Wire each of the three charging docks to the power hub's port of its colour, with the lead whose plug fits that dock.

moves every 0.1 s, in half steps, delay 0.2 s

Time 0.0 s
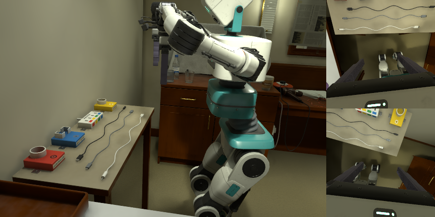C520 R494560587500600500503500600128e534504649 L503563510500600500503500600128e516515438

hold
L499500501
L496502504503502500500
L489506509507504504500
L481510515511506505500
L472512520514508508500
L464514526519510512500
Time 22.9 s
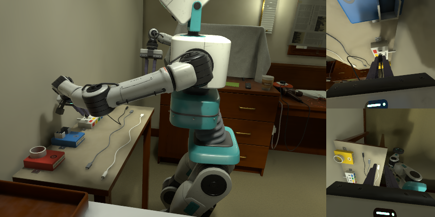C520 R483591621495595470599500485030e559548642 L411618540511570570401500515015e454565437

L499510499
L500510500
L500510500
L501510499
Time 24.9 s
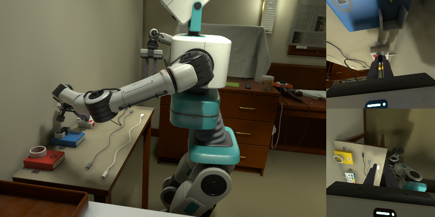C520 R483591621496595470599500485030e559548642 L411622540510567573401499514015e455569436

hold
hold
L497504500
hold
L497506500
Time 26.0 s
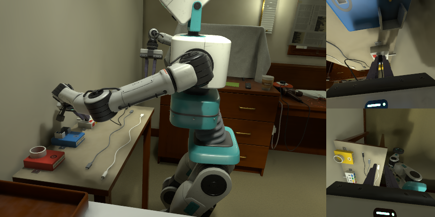C520 R484591621495595470599500485030e558548642 L411622540510568573401499514015e455569437

L499500501500500500514
hold
hold
hold
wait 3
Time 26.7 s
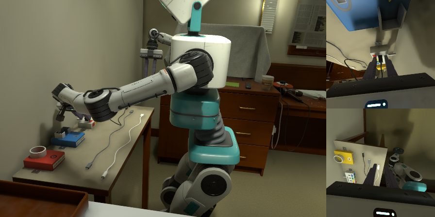C520 R483591621495595470599500485030e558548642 L411622541510568573401499514029e455569437

hold
L498496490
L497486477
L495468462
L496452452
L506442448497500500500
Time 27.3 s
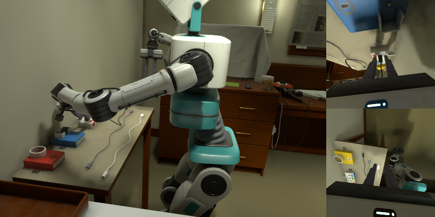C520 R483591621495595470599500485030e558548642 L410620537510568573401499514029e455567433

L520438447496500502500
L536440448494500500500
L547444445493500499500
L547458431490502499500
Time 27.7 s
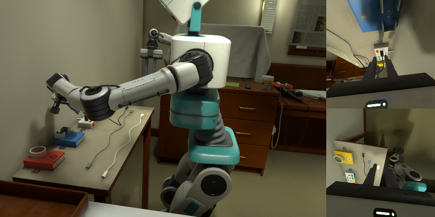C520 R483591621495595470599500485030e559548642 L413607525509570571401498514029e457560419

R500502500 L541474414489502500500
R496506499506500500500 L535486403487502502500
R489510497513500498500 L533492399487502502500
R477518495523500497500 L533492396487500499500
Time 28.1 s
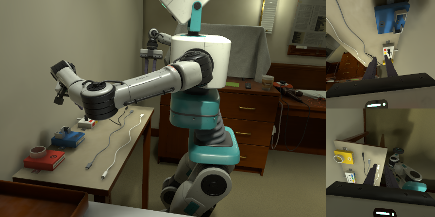C520 R483591621495595470599500485030e558548642 L423599509508575566401498514029e464554403

R470526494531500496497 L533492393487500499500
R467530494535498495500 L532494395486502500500
R464530494537498496500 L532492395486502500500
R464528494537500496500 L532492395486502500500e563474449
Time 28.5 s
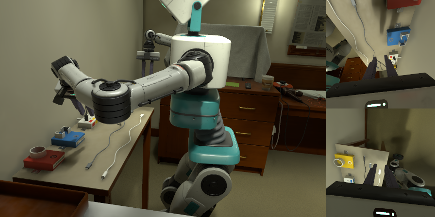C520 R478596620498599489599500485030e549541644 L430597486507581558401499514029e476550389

R466528492537500496500 L533492396486502500500e564472453
R464526494537498496500 L533492396486500500500
R464526494537498496500 L530492396486500500500
R464526494537500496500e399460473 L530490396486502500500
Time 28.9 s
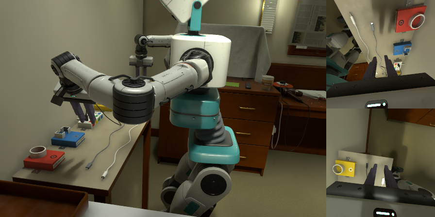C520 R470602618502598518599500486027e531532643 L437595462506587550401499514029e491544378

R463526492535500495500e394466463 L533492396486502500500
R462528491535498495500 L533492396486500500500
R460532490535498495500 L532490397486500500500
R459534488535500495500 L530490399487500499500
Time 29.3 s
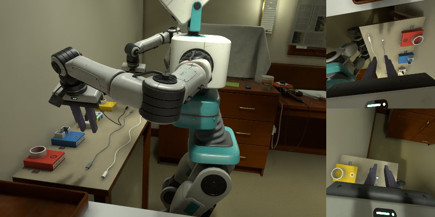C520 R462608617506589545599500487027e507525635 L445593439505591540401499515029e506540372

R457536487534500496500 L529492406489500500500
R469528489525498497500 L522494430492500500500
R480516492516498498500 L513496457494500500500
R490508496 L505498480
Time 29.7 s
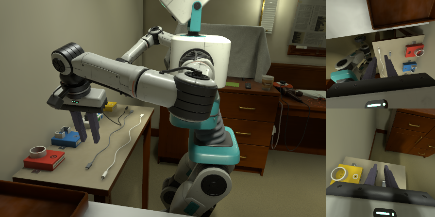C520 R453616614509574567599499487027e486529619 L451591418504594532401499514029e519538370

L501500493497500500500
hold
hold
R500514500500498500500
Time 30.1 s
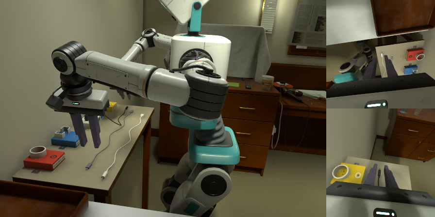C520 R451617614509571570599500487027e484530617 L452590414504595530401500514029e520537370

R501530501
R501548501500496500500
R501556501
R501548499499498501500
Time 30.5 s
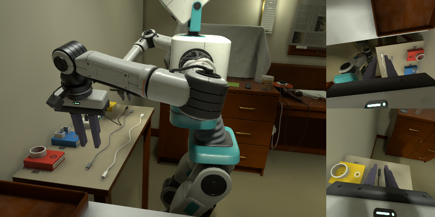C520 R452622614508571570599500488027e482533617 L452590414504595530401500514029e520537370

R501534499
R500522500
R499514501
hold
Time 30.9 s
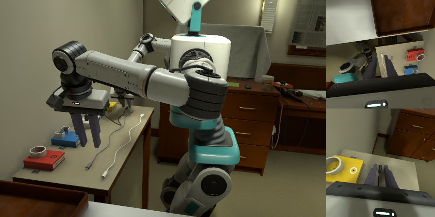C520 R452632614507571570599500490027e481538615 L452590414504595530401500514029e520537370

hold
R501502499500498500473
hold
R501502499500500500500
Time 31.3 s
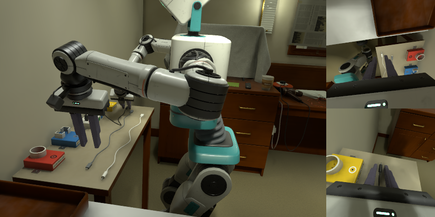C520 R452632614507571570600500490027e481539615 L452590414504595530401500514029e520537370

R500502500
hold
hold
hold
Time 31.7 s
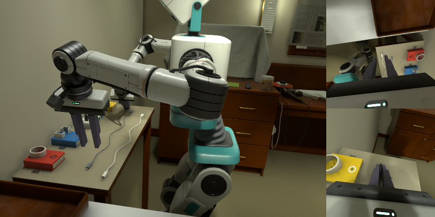C520 R452633614507571571600500490011e481539615 L452590414504595530401500514029e520537370

hold
R499492501
R497480497499500501500
R495460485496502504500
R491444469495502509500
R485438447490504513500
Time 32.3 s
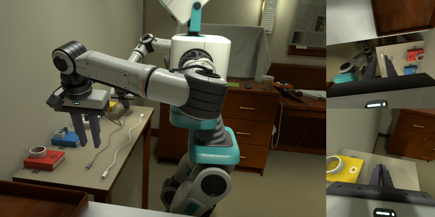C520 R451628612506572569599502490011e482536616 L452590414504595530401500514029e520537370

R479438427486506517500e495460487
R474444414482506522500
R474452409479506522500
R474468403478506520500
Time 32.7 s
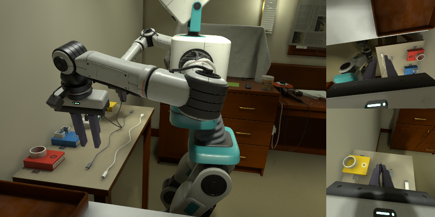C520 R447614597498579561598514486011e482528614 L452590414504595530401500514029e520538370

R472484396476508522500
R469494390475510523500
R469496390474510522500
R469498390474508522500
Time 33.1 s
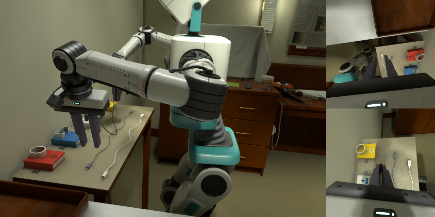C520 R441610574487587547593527476011e477526608 L452590414504595530401500514029e520538370

R469498390472508523500e479500464
R471496389471508522500
R471494389471510519500
R471496389469510518500
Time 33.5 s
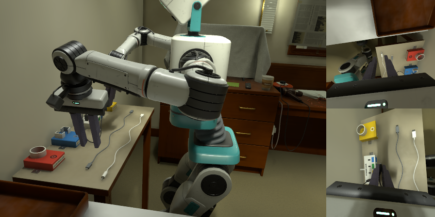C520 R434609549475592530586536463011e472527599 L452590414504595530401500514029e520537370

R469494388469510518500
R471494389469510518500
R471494389469508518500
R471494389468508516500
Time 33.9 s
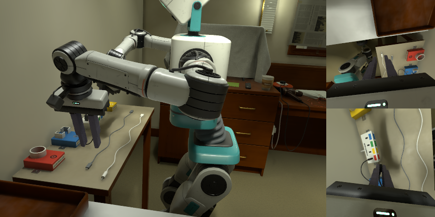C520 R427607524464593511577536448011e468531589 L452590414504595530401500514029e520537370

R469492390466510515500
R471492389466508512500
R471492389466508512500e492518451
R471492389466508509500e493522449
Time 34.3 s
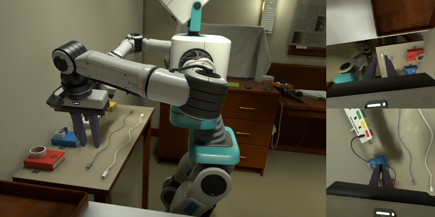C520 R421606499455589492570529434011e465536578 L452590414504595530401500514029e520537370

R471490389466508509500
R472490390465508511500
R472494393466506509500
R471506409470506508500
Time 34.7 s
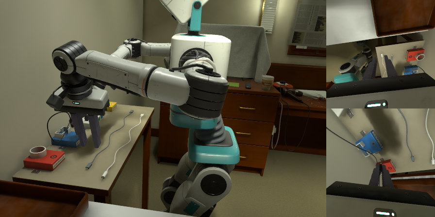C520 R414604471447580471562513423011e464542566 L452590414504595530401500514029e520537370

R473522427476504508500
R476540450482502505500
R480550469487502505500
R484544485492500503500
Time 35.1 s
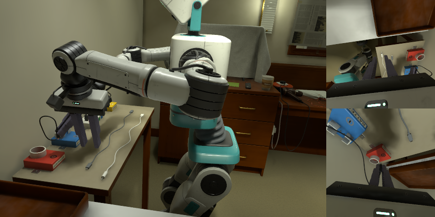C520 R409608457444573461560503420011e466551556 L452590414504595530401500514029e520537370

R490530493496500502500
R494514497
hold
hold
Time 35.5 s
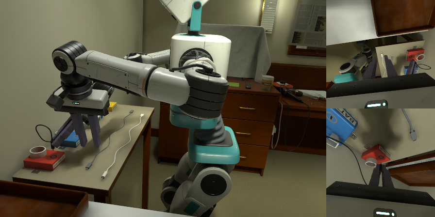C520 R407615455443570458559500419011e467556554 L452590414504595530401500514029e520537370

hold
R500502503
R499506504499500501500
R500510503497500503500
R499512501
R499510501499500501500
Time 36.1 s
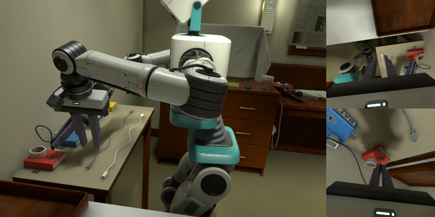C520 R407616455442570457559500420011e467557555 L452590414504595530401500514029e520537370

R499510501499500501500
R500510503499500501500
R499510501
R500510500
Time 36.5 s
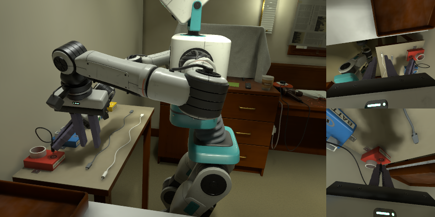C520 R406619455441568457559500420011e467559556 L452590414504595530401500514029e520537370

R500510500
R500510500
R500510500
R501510501
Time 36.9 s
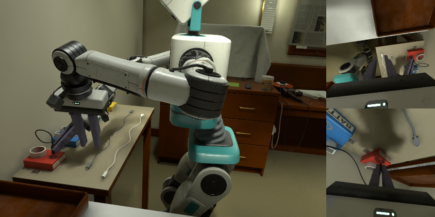C520 R406621456441568457559500420011e468561555 L452590414504595530401500514029e520537370

R501512501
R501514501e498500496
R501516501
R502520504
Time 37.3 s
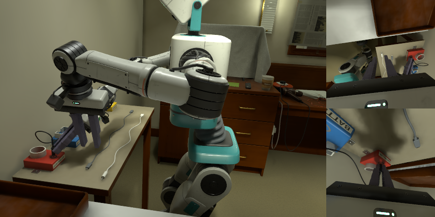C520 R406622456441567456559500420011e468561555 L452590414504595530401500514029e520537370

R502524504
R502526504
R504530504
R506534506
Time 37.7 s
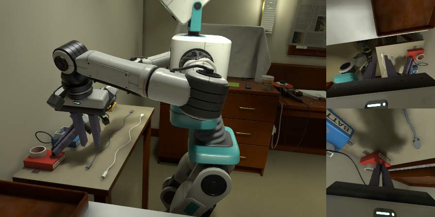C520 R407623456440566455560500420011e468562556 L453590414504595530401499514029e520537370

R506538506
R507538507
R499502499500500500500
hold
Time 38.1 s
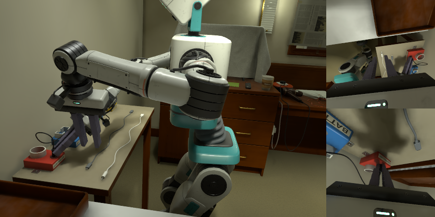C520 R407624456439565455560500420011e468563556 L453590414504595530401499514029e520537370

hold
hold
hold
hold
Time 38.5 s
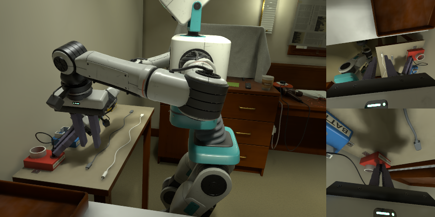C520 R407624456439565455559500420011e468563556 L452590414504595530401500514029e520537370

hold
R499504499
hold
hold
R500500500
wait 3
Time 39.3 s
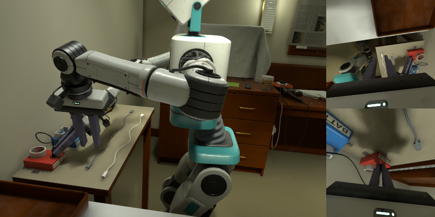C520 R407624456439565455560500420011e468563556 L452590414504595530401500514029e520537370

R500500500500500500514
hold
hold
hold
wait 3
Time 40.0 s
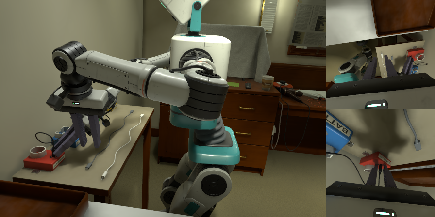C520 R407624456439565455559500420025e468563556 L452590414504595530401500514029e520537370

hold
R506494506
R516486512
R529470522
R542456529
R553448529501498499500
